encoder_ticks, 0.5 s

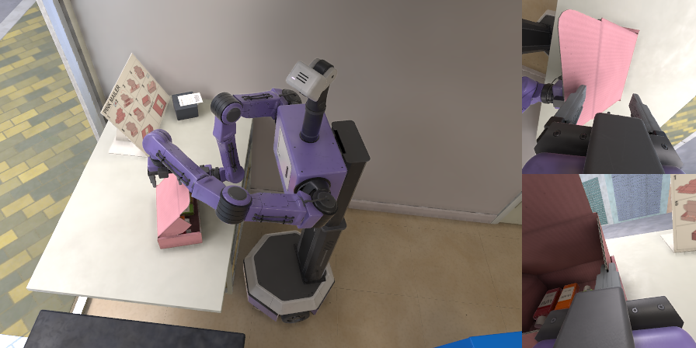R joints 119 -20 17 122 -7 111 -36, 509 -117 116, 99 -4 -11, -5 -100 -5, 2. L joints 110 7 78 65 77 110 -70, 555 -6 264, 0 0 -100, 100 0 0, 81. Torso joints 831. Base. Camera 409 857 1394, -14 -60 -79, -98 17 5
3403,1819,2245,3442,1964,3310,1639,2,3301,2131,2930,2789,2922,3296,1252,81,831,0,0,2048

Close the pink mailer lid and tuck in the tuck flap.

3401,1826,2249,3435,1974,3294,1632,0,3241,2184,2951,2918,2883,3236,1372,81,831,0,0,2048
